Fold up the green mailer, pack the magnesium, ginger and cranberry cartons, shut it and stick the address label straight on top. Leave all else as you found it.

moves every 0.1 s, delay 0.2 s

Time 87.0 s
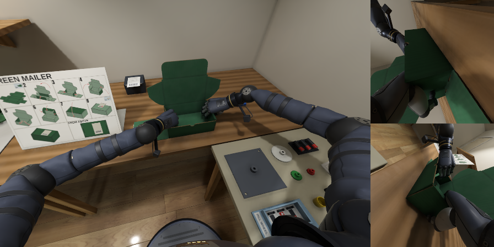C548 R529625376478592534403483483003t515540622i520558624m504560625r488562621l473564610e609572304 L476620367473549583405501469000t517463607i520450608m507455563r490457556l478458551e398593280 E489547

R497504498518504496500t502516493i500494498m500496499r500497499e511492491 L501507498496502499500t500502500i500499500
R497506499518503496500t501513495i499496499m500497499 L501505499492501498500t500503500i499497501
R498509499517501496500t500511496i500497499m500498499r500498499 L500503501488500497500t500503499i499496500
R498514499514500496500t499510496i500498499m500499499l500497499 L499500504485499496500t501507500i499489500m500500502r500501502l500501501
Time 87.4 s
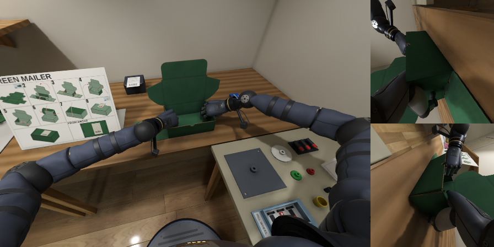C548 R528625376486584553401493485005t516539623i521558624m504560625r488562621l472563610e612570302 L477621367477555580404500472000t517465607i519449609m507455563r490457556l478458551e397591281 E489547

R498520499510500496500t499510497i500496499m500498499r500500501 L499498503483499495500t499515499i498483499m500499505r500503503l500500503
R498524499506499496500t499509497r500501501 L499497503482500495500t499519503i498478499m500501506r500502506l500501503
R499526499t499509497i499497499 L499497504482500495500t498512502i498483500m499502511r500501504l501502506
R501529500r500499500 L500494503483500495500t499506501m499501508
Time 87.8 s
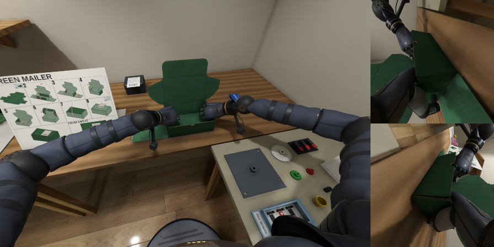C547 R527625377492576564401502486006t517536624i521557624m504559624r487561621l473559609e613568302 L477622366480574565404500471018t517477607i518434608m507455565r490459558l478459553e397584285 E489547

Rt500510497 L502477494488499496500m499500507r500500502l500500503e496478505
Ri501500500 L502462484493499497500m500499507r500500502l500500502
Rt500510497 L491465480490496493500m500500502r500500502
Rr500499500l500501500 L477475484483491487500m500500498r500500502
